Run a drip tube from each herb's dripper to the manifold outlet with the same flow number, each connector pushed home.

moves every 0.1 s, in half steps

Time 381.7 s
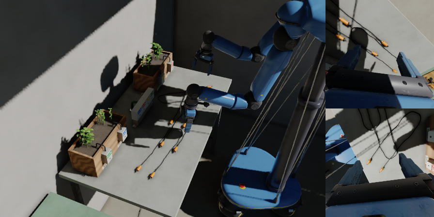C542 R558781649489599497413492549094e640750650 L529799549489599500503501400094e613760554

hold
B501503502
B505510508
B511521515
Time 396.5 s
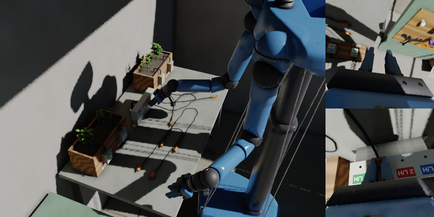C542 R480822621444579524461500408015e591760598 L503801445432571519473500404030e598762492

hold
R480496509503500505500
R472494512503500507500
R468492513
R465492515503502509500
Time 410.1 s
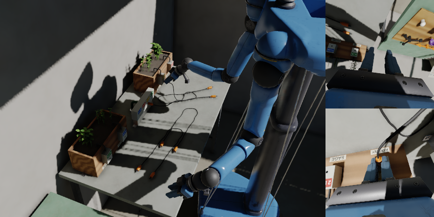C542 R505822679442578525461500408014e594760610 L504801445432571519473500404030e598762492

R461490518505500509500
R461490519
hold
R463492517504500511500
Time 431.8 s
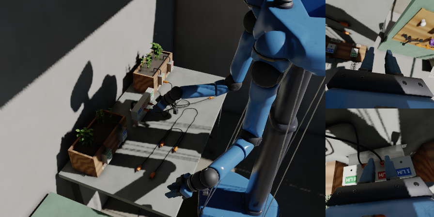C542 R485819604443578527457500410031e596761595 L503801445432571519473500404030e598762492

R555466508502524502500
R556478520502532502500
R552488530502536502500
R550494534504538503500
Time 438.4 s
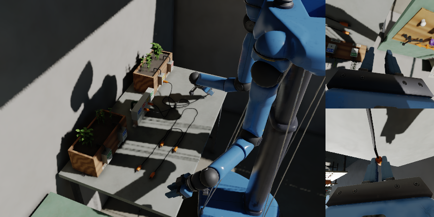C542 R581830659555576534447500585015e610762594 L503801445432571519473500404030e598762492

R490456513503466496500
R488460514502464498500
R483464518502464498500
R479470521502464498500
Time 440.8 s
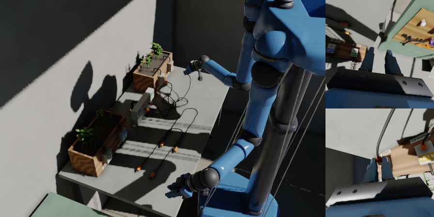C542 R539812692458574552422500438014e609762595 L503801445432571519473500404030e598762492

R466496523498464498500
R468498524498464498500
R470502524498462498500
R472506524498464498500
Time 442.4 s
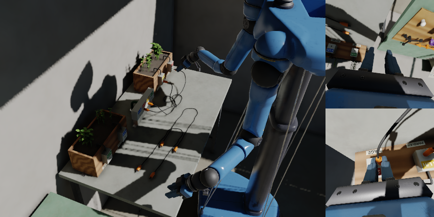C542 R526819711440576525461500408014e595756624 L503801445432571519473500404030e598762492

R502522543
R497516536
R489508523
R484500512
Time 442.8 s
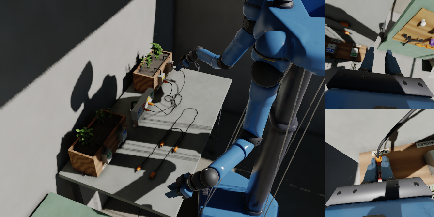C542 R524822718440576525461500408014e592752633 L503801445432571519473500404030e598762492

R481496507
R483498506
R485496508502500502500
R485496508
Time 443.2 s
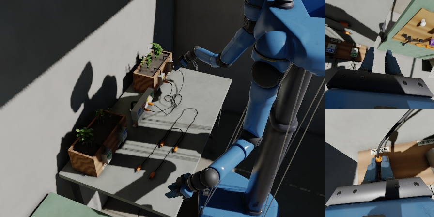C542 R522822718441576525461500408014e590751636 L503801445432571519473500404030e598762492

R487496508
hold
hold
R480494509503502505500
R472494512503502507500
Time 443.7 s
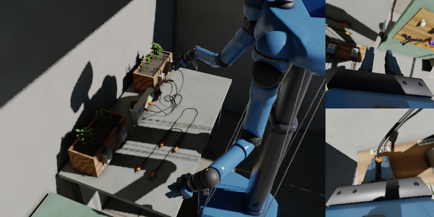C542 R522822719441576525461500408014e589750636 L503801445432571519473500404030e598762492

R469492516503500507500
R467490517
R469490516505500507500
hold
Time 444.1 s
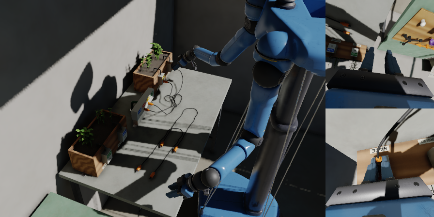C542 R521822719440576525461499408014e588749638 L504801445432571519473500404030e598762492

hold
hold
R467490515
R465490517
hold
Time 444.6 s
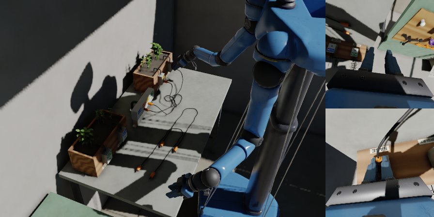C542 R521822719441576525461499408014e588749638 L504801445432571519473500404030e598762492

R467492515
R485494508503500505500
R502498500502500500500
R505498497500500500500
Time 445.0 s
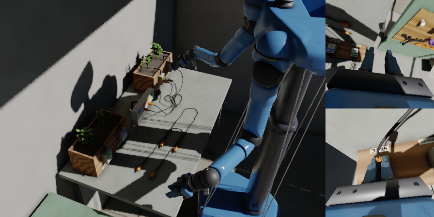C542 R521822719441577525461500408014e589750636 L503801445432571519473500404030e598762492

hold
hold
hold
R500500498500500500516
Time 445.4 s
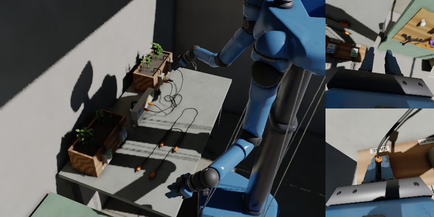C542 R521822719441577525461500408014e589750636 L503801445432571519473500404030e598762492

hold
hold
R502498498
hold
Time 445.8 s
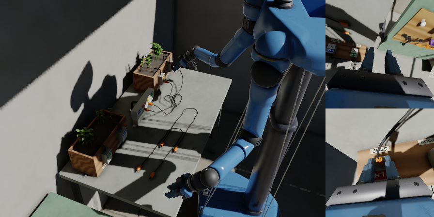C542 R521822719441577525461500408030e589750636 L503801445432571519473500404030e598762492

hold
hold
hold
R507492497
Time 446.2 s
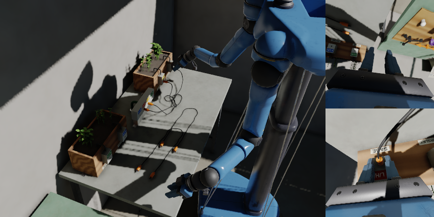C542 R521822719441577525461500408030e589750636 L503801445432571519473500404030e598762492

R515484494
R530470488500500502500
R543458484
R552450477501500504500
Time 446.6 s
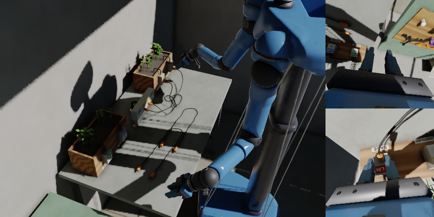C542 R527816717440576525461500408030e594754630 L503801445432571519473500404030e598762492

R558448474503500507500
R558452474503500507500
R552458477503500507500
R541468480503500507500
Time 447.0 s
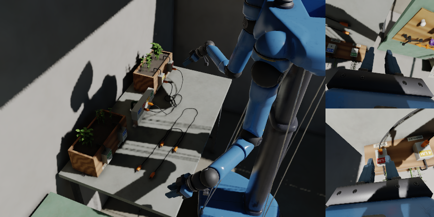C542 R540805711437573527460500408030e601759619 L503801445432571519473500404030e598762492

R533476485
R522484491500498502500
R513490496502498502500
hold
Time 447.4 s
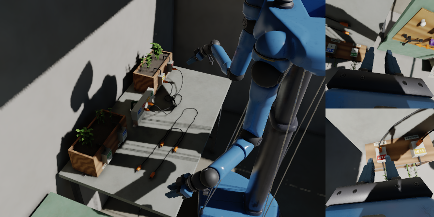C542 R545801709435571528461500408030e604760615 L503801445432571519473500404030e598762492

hold
hold
B500497496
B501490485
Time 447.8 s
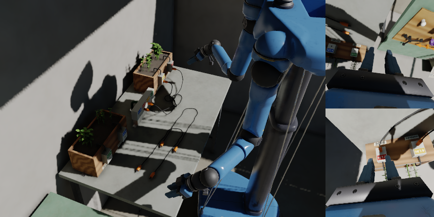C542 R546801709435571528461501408030e604760615 L503801446432571519473500404030e598762493

B502480469
B503470454
B504461442
B504456435
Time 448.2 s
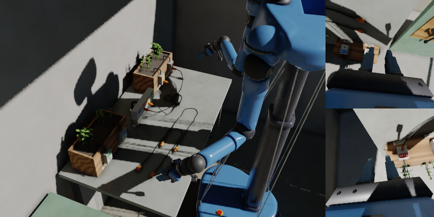C542 R570800729440571537449501414030e615760629 L492802474435571528460500408030e592762508

B504455433
B503458435
B502462441
B502469451
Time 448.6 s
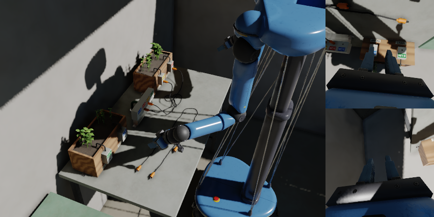C542 R611802757448571547433500426030e635760648 L484801522442571540443500418030e589762534

B502478464
B501488480
hold
L496504493502500499500
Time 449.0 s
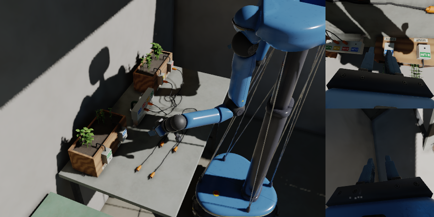C542 R627802763451571551428500431030e643760653 L483801539445571544437499422030e589762543

hold
hold
hold
hold
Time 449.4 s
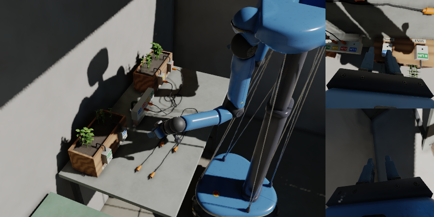C542 R626801762451571551428501431030e642760653 L483802536445571545437500422030e588762542

hold
R500498500
hold
hold
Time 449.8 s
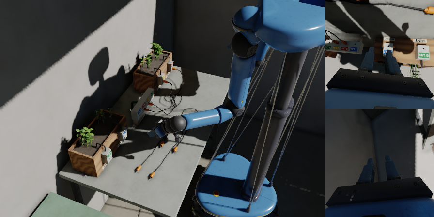C542 R626801762451571551428500431030e643760653 L483801537445571544437500422030e589762543

R494498491500498500500 L497502497500494500500
R485500481500494500500 L495504495500488500500
R470500465500488500500 L493506489500480500500
R455498448500484500500 L490508484499472498500
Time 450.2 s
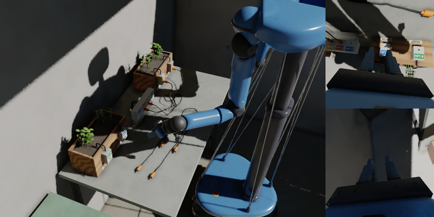C542 R622801758449571549431501427030e642761650 L482802536441571539445500417030e590762543

R443496434500480500500 L485510481499466498500
R437494426500476500500 L484512479499464498500
R434494422500474500500 L486514477499464498500
R439496425501476502500 L486512479499464498500
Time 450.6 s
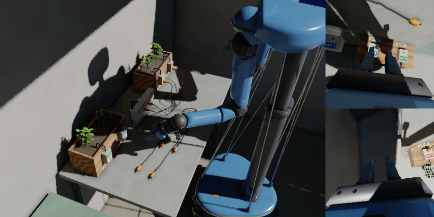C542 R609800742442571540445501417030e640762639 L478805531434572522469501405030e593762544

R445496434499478502500 L487512481499464498500
R451496441498480501500 L488510478500464500500
R460496451500484500500 L489510480500464500500
R469498463500488500500 L489512480498464501500
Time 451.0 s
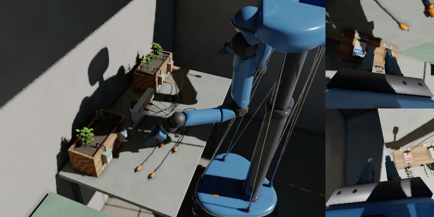C542 R598799729436571531457501410030e640762631 L476808527431573503496501400030e594762543

R479498475501492502500 L489510480498464501500
R488498487501496502500 L489510480499464498500
R495500495 L489510480501464498500
R499500498 L489512480501464498500
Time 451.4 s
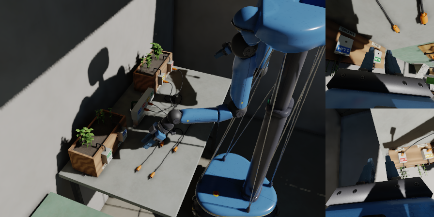C542 R595799725435570528461501408030e640762629 L473810522434573484523500403030e591762542

L491512482501464498500
L490510480501464498500
R500500500 L490512480501464498500
L491512482501464498500
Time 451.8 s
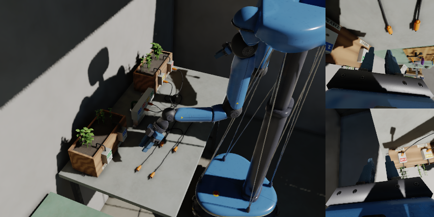C542 R595799725435570528461500408030e640762629 L471813518442574467549500413030e584762541

L493510481501464498500
L493510481503464497500
L491512482503464497500
L492514484503464497500
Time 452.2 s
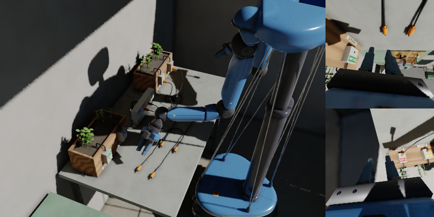C542 R595799725435570528461500408030e640762629 L469815514454576454571500430030e575762541

L491514482503466497500
L490512480501470498500
L492510484501476498500
L496508491502486499500
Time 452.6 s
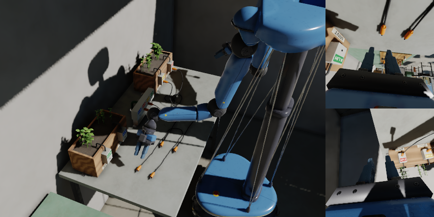C542 R595799725435570528461500408030e640762629 L467818510467578446585500448030e565760541

L498502494500494500500
L499500498
hold
hold
